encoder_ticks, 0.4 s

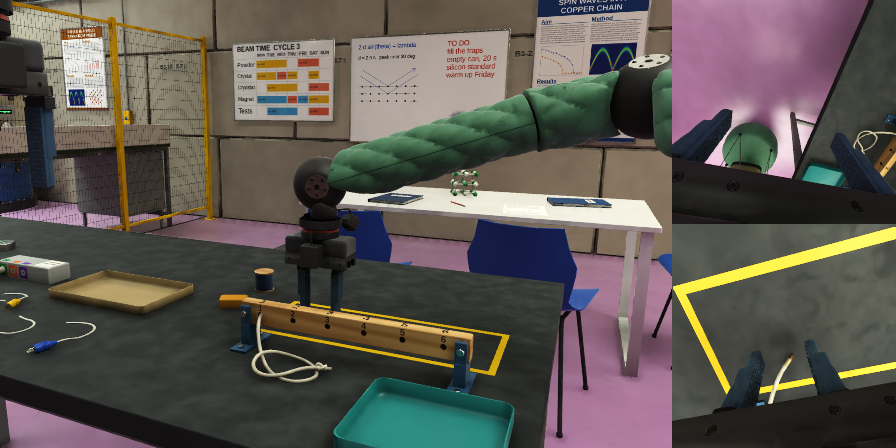R joints -41 117 27 92 110 -73 -72, 755 -638 885, 0 0 -100, -100 7 0, 46. L joints 114 7 -96 65 -67 98 -122, 866 -141 1145, 0 0 -100, 0 -100 0, 110. Torso joints 511. Camera 419 197 1202, 34 -92 -19, -94 -35 1
1580,3384,2355,3090,3301,1223,1233,46,3348,2122,961,2782,1282,3158,664,110,511

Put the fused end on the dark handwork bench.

1637,3384,2364,3064,3322,1150,1207,52,3348,2122,961,2782,1282,3158,664,110,511
